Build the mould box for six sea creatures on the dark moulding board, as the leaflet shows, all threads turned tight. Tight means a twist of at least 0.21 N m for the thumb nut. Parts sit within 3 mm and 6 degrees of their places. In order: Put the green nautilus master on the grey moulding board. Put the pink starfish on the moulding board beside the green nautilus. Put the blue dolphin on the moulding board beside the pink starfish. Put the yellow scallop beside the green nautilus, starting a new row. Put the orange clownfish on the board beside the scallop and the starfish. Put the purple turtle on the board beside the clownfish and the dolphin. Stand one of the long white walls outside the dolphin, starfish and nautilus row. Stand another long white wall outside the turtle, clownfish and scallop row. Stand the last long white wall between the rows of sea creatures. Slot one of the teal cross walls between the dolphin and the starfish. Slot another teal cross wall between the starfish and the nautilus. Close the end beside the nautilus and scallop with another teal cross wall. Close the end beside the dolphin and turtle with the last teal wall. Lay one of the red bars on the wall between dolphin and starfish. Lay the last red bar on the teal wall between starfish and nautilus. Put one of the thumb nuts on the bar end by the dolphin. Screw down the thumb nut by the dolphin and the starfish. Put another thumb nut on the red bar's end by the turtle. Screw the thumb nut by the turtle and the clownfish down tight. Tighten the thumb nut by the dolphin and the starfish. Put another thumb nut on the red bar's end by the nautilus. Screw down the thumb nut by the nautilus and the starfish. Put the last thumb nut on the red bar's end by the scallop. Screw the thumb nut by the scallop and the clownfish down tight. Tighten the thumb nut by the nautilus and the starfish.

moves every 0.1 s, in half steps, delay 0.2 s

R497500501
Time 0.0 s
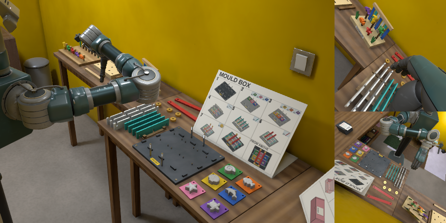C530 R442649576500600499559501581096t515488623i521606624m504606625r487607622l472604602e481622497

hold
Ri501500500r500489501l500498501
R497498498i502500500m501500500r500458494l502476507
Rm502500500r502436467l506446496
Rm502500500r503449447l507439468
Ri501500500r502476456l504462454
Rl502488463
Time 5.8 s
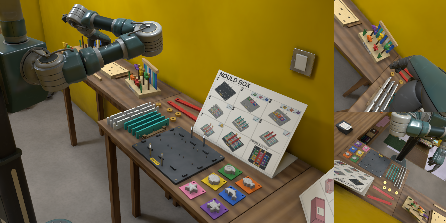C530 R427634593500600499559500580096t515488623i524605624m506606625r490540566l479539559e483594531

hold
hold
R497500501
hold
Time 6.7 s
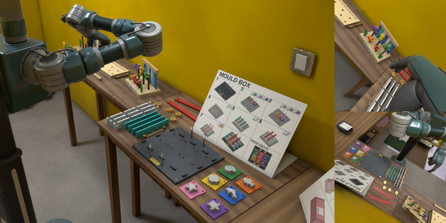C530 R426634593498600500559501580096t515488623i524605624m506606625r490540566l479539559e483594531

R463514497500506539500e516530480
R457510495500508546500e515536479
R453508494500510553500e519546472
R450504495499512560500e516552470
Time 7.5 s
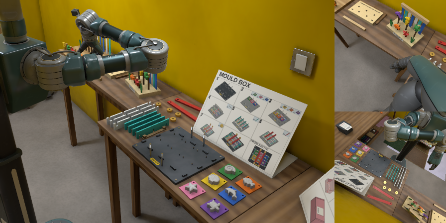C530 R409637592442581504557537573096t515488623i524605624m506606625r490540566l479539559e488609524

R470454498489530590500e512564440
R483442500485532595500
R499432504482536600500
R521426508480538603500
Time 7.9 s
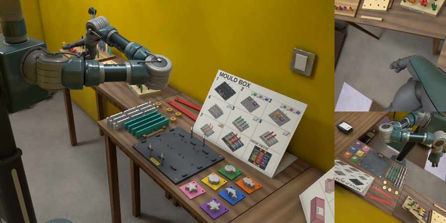C530 R400629591409538514538569562096t515488623i524605624m506606625r490540566l479539559e490620515

R545426512479540604500
R571428513476540608500
R594432512477542611500
R618442509476542612500
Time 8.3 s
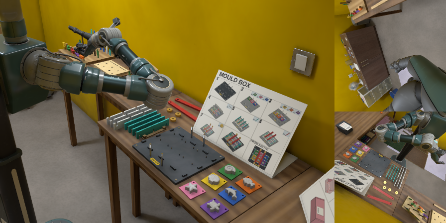C530 R404612594411475538495588547096t515488623i524605624m506606625r490540566l479539559e491632501

R636456504477544613500
R655474498479544614500
R666492489482546614500
R674512477484546613500
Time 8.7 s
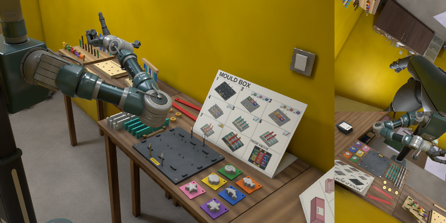C530 R429599597465433566444571542096t515488623i524605624m506606625r490540566l479539559e489638483

R674528463490548610500e476494415
R670544448495550606500e476480422
R662554435500554602500e481466426
R651566423503556597500e482460439
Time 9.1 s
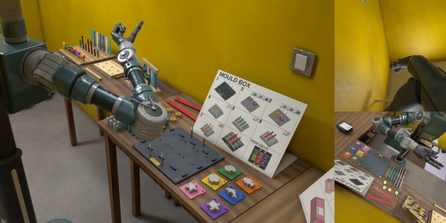C530 R466601592539443572422521559096t515488623i524605624m506606625r490540566l479539559e485638466

R637572412508558591500
R620574401512560581500
R600572394513562572500
R581570391514564564500
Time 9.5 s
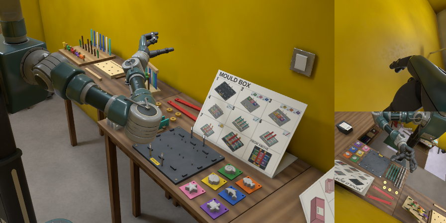C530 R499614577587486547451475583096t515488623i524605624m506606625r490540566l479539559e481630452

R565566389514566556500e497442486
R548558389516566547500e500446490
R534550392517566541500
R520542404522562542500
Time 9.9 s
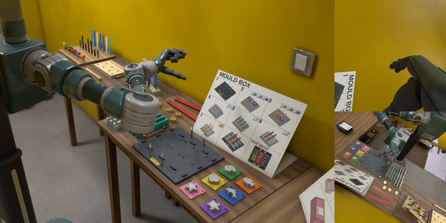C530 R518630554596527508505454589096t515488623i524605624m506606625r490540566l479539559e480618446

R514536427526556547500e498516499
R506532453528544551500e492560494
R497536469527534553500e489578492
R489532480526526550500e488568496
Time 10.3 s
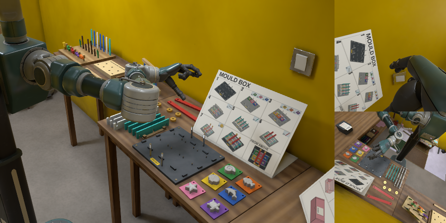C530 R523640534580556478553451569096t515488623i524605624m506606625r490540566l479539559e480612446

R480528491526522547500e489568502
R475526497524518546500e490562508
R473522501522512542500e487558508
R471518504519508540500e489554509
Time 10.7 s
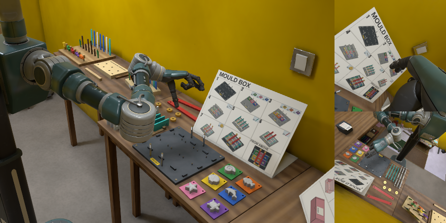C530 R520648529550584478581465548096t515488623i524605624m506606625r490540566l479539559e478626445

R471514504518506537500
R471510507517504531500
R473508508515504527500
R475504507513502524500
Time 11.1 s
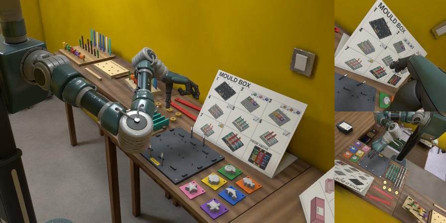C530 R514653530523597488591483538096t515488623i524605624m506606625r490540566l479539559e476636447

R478502507511500520500
R482502505509500516500
R488500504505500511500
R491498503503500507500e497514505
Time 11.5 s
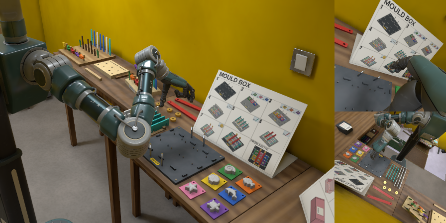C530 R509655532506600497593496536096t515488623i524605624m506606625r490540566l479539559e475642449

hold
hold
hold
hold
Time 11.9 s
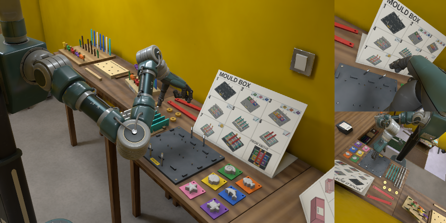C530 R507655532500600500593500536096t515488623i524605624m506606625r490540566l479539559e474644450

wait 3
R515510489500496500500t500504501i500493501m500496500
R535526474500490500500t500510501i500487501m500490500
R559546453500482500500t500511501i500486501m500488500
R574556442500476500500t500513500i500489500m500488500
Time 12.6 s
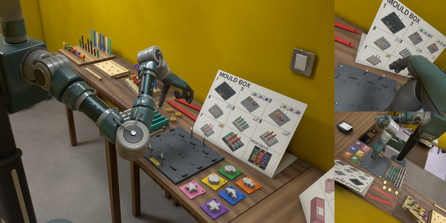C530 R509656531500600500593500537096t515490624i524601625m506604625r490540566l479539559e474645450

R585564435500474500500t500512500i500489500m500488500
R586566433500472500500t500513500i500489500m500488500
R587566431500472500500t500514500i500489500m500488500
R588564432498472499500i500495500m500490500
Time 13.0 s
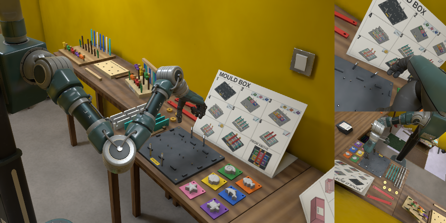C530 R525667519499600500586500552066t515506624i524585626m506588625r490540566l479539559e464654444

R588564432499474497500t500503500i500496500m500495500
R587566434501472498500t500502500m500497500
R587566434501472498500t500505499i500495499m500497499r500501499
R585562437500474500500t500501500i500499500m500499500r500501500
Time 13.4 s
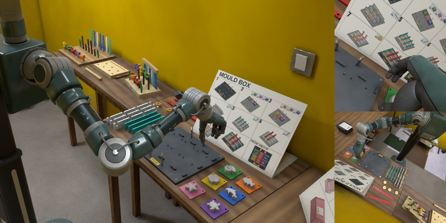C530 R543680506500600500575500567046t515516624i524577626m506577625r490540566l479539559e462655443

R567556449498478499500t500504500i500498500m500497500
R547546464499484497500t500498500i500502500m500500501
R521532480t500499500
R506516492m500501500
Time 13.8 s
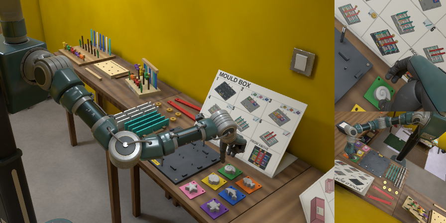C530 R559693494499600500562501578040t515520624i524574625m506575625r490540566l479539559e468652448

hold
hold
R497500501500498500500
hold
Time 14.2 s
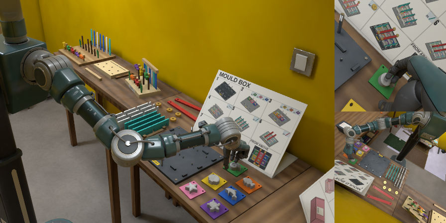C530 R562696492500600500561500579042t515518624i524576625m506575625r490540566l479539559e470652450

R497498501500500500500
R501486503
R508470510
R521478522501498498500
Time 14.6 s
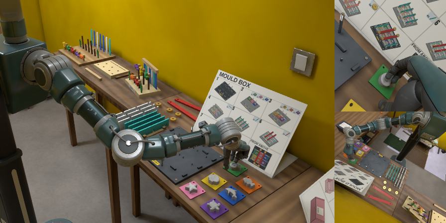C530 R562697492500600500561500580042t515518624i524576625m506576625r490540566l479539559e470652450

R533508533502498497500
R532530532
R515528520
R501512506
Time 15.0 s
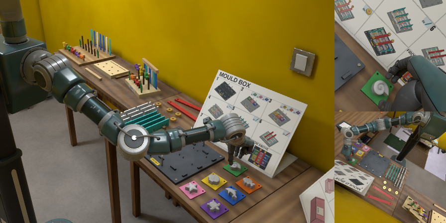C530 R567696497501600501560499580042t515518624i524576625m506576625r490540566l479539559e474650455

hold
hold
hold
hold
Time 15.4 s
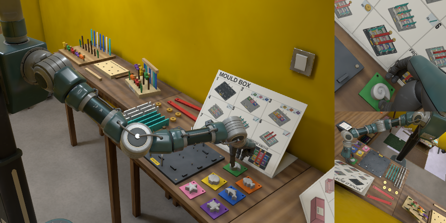C530 R568698498501600501560498580042t515518624i524576625m506576625r490540566l479539559e475651459

R497516501
R496532499501500498500
R494534501
R496520499
R496508499
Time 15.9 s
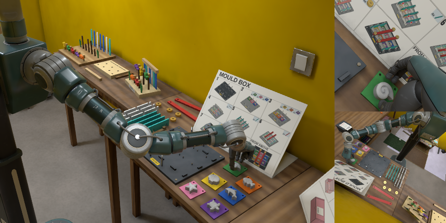C530 R569703498502600501560498580042t515518624i524576625m506576625r490540566l479539559e475652460

hold
hold
R496498499
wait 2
Rt500503500i500498500m500497500
Rt500505500i500496500m500495500
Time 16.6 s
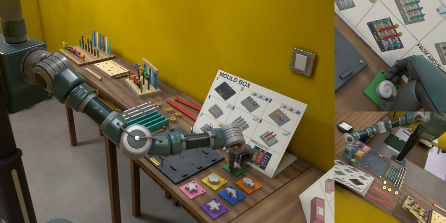C530 R568705498502600501560498580042t515518624i524576625m506576625r490540566l479539559e475654460

Ri500496500m500495500
Rt500504500i500496500m500495500
Rt500503500i500496500m500495500
Rt500503500i500496500m500495500
Rt500499500i500496500m501500500
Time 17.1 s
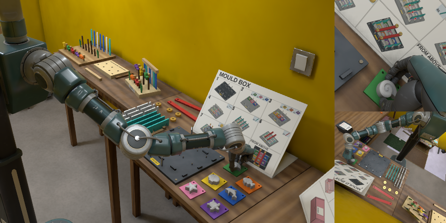C530 R568705498502600501560498580033t515523624i524572625m506570625r490540566l479539559e475654460

Rt500503500i500499500m500498499
Rt501510498i500497499m500495498r500500498l500501499
Rt501517496i499495498m500492497r500500497l500500497
Rt501513497i499496499m500494498l501500497
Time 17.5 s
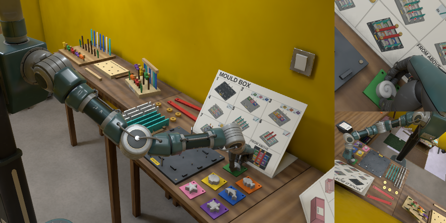C530 R568705498502600501560498580031t515522624i524569625m506568626r490540566l479539559e475654460

Ri499494499m500493498r500500497l501500497
Rt500512497r500500497
Rl500500498
Rt500513497r500500497l500500498
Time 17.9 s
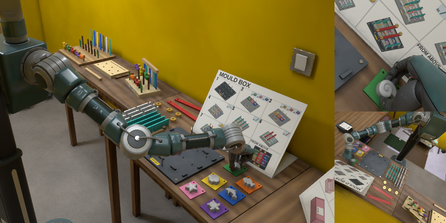C530 R568705498502600501560498580029t516525624i524569625m506568625r490540563l479539556e475654460

Rl500501498
R492488502t500514497m500492498r500501497l500501498
R485470504i499493499l500501498
R459458513r500501498l500501498
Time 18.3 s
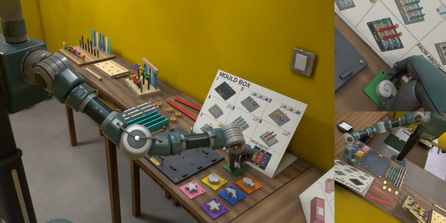C530 R568705498502600501560498580028t516524624i524569625m506568625r490540559l479540553e475654460

R420460525t501515496i499493498m499492497r500501498e453522445
R386470535l500501499e435536440
R373478546t501517496i499492498m499491497r499501499
R375484557502502501500r499501499
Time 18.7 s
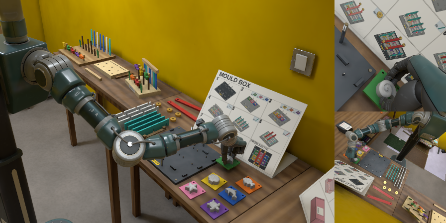C530 R558698502502600501560498580028t515524624i524568625m506567626r490542557l478541551e470655453

R382490571
R390494584
R399496596
R406498603
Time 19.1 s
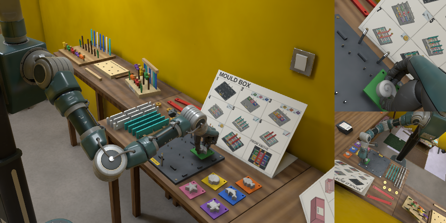C530 R534695515502600502561497580028t516525624i524568625m505567626r490542556l478542551e457662444

R410498605
R419502595
R432508577
R455512551
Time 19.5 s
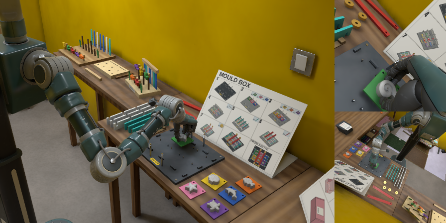C530 R518696532502600501560498580028t516525624i524568625m505567626r490542556l478542551e455667448

R477512523
R492508504
hold
R498502499
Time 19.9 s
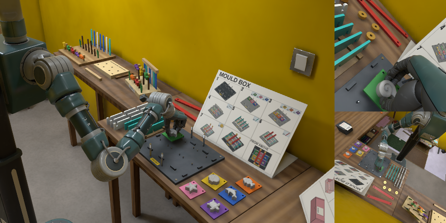C530 R508698544501600501560498580028t516525624i524568625m505567626r490542556l478542551e454671454

hold
hold
R498500499501500498500
R501502498502498497500
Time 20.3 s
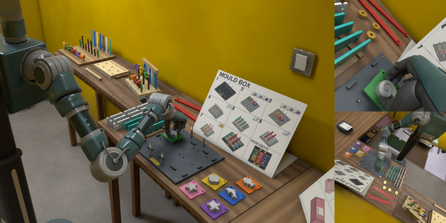C530 R508699544501600502560498580028t516525624i524568625m505567626r490542556l478542551e454671454

R499502497
hold
Rt500516496r500501500
hold
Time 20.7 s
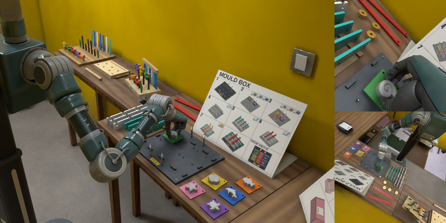C530 R509699543502600503560496580028t516525624i524568625m505567626r490542556l478542551e453671453

hold
R497500501
R497504501
R497506501
R497506501
R497506501
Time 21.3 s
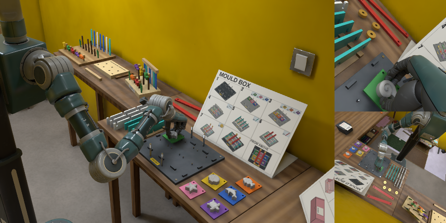C530 R509700543503600503560496580028t515525624i524568625m505567626r490543556l478542551e453672453

R497506501
R499504502
R499502504
R498502503
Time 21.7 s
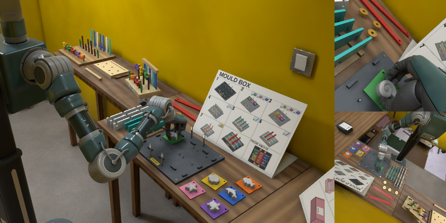C530 R509701544502600503560496580028t515525624i524568625m505567626r490543556l478542551e453672453

R497504501
Rt499518495i499493498m501493497
hold
hold
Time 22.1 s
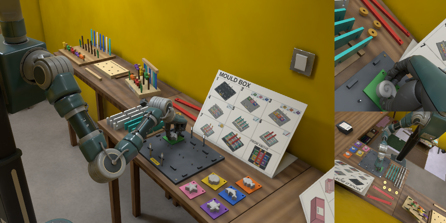C530 R509702544503600503560496580028t515524624i523568625m505566626r490543556l478542551e453672454

Rt500513497i500495499m500494498
Rt500504499i500498499m500498499
Rt500499500i500501500m499500500
Rt500498500m500501500
Rt500498500i500502500m500502500
Rt500498500i500503500m500503500
Rt500495500i500506500m500507500r500499501l500499501
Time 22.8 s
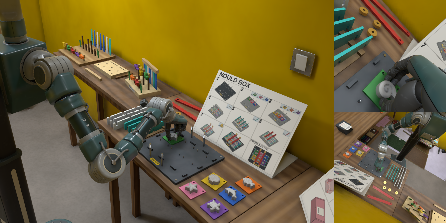C530 R509702544502600503560496580031t515522624i524569625m506568626r490543556l478542551e452672454

Rm500507500r500500503
Rt500497500r500498506l501498505
Rr500499503l501499503
Rr500497504l501499503
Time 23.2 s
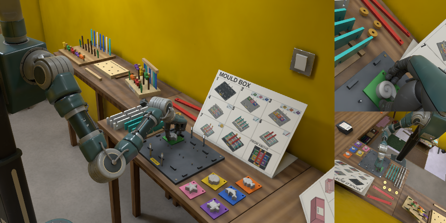C530 R509702544502600503560496580041t515518624i524574625m506574626r490542557l478541552e452672454

Rt501501500r500498504l500499504
hold
Rl500500503
Rr500501501
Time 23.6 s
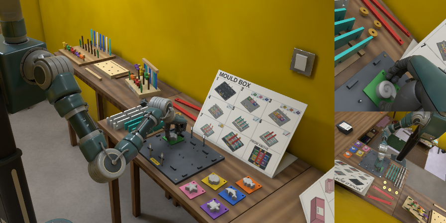C530 R509702544503600503560496580043t515517624i524575625m506576626r490540563l478539556e452672454

Rr500501501l501500501
R498486499
R499462494
R506450467498490499500e511474474
R515458423498474499500e499456441
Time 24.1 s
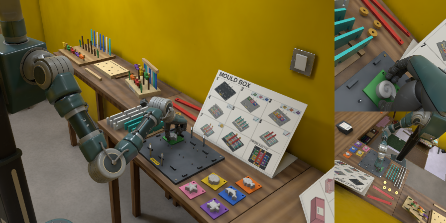C530 R509702544502600503560496580042t515518624i524575625m506576626r490540566l479539559e453672454

R522478384497460501500e483448420
R525492366499454502500e475452424
R526502365499452502500e472464442
R525504366500452500500e480472459
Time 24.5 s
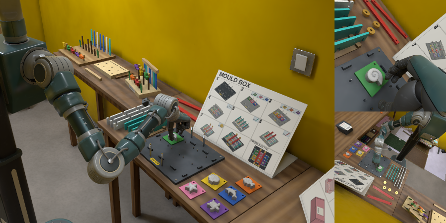C530 R512694531503600502547497588042t515518624i524575625m506576626r490540566l479539559e452665444

R525504366498450499500e489476470
R525504366497450501500
R526504365497452501500
R525504366499452502500
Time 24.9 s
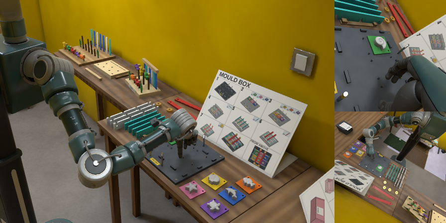C530 R517695504503600502516497599042t515518624i524575625m506576626r490540566l479539559e447659434

R523508380499456502500
R519514403497464501500
R510516436497476501500
R502516470
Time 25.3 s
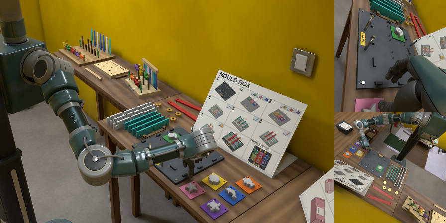C530 R523696478502600503484498599042t515518624i524575625m506576626r490540566l479539559e451653432

R498510492497496501500
R499506502
hold
hold
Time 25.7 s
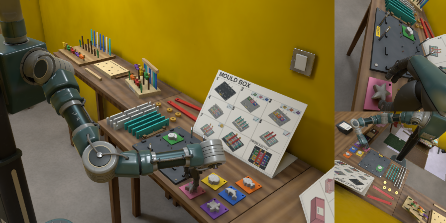C530 R524699469502600502474498596042t515518624i524575625m506576626r490540566l479539559e453651432

R497498501
R497500501
R498516503
R497532505
R498532503
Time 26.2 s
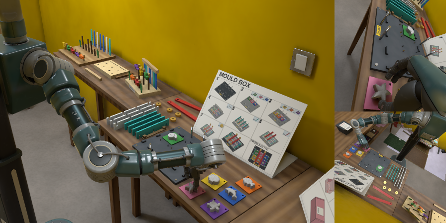C530 R524699469502600501473499596042t515518624i524575625m506576626r490540566l479539559e454651432

R499522502
R499510502
hold
hold
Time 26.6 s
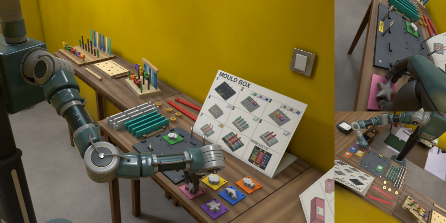C530 R525705469502600501474499596042t515518624i524575625m506576626r490540566l479539559e454652433

hold
Rt500505500i500496500m500494500
hold
Ri500496500
Rt500504500i500496500m500494500
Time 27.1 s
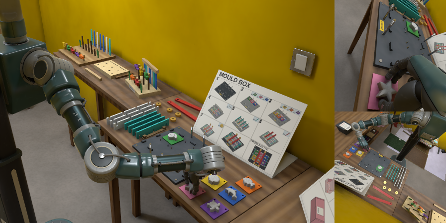C530 R525705469502600501474499596038t515520624i524573625m506573626r490540566l479539559e454653434

Rt500504500i500496500m500494500
Ri500496500m500494500
Rt500504500i500496500m500494500
Rt500499500i500495500m500494500
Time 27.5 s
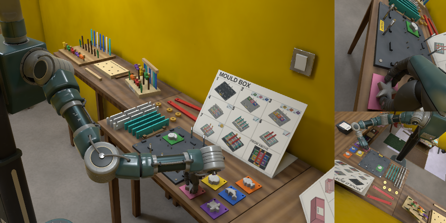C530 R525705469502600501474499596027t515525624i524569625m506566626r490540566l479539559e454653434

Ri500495500m500494499
Ri500494500m500493499
Ri500494500m500494499
Ri500494500m500494500
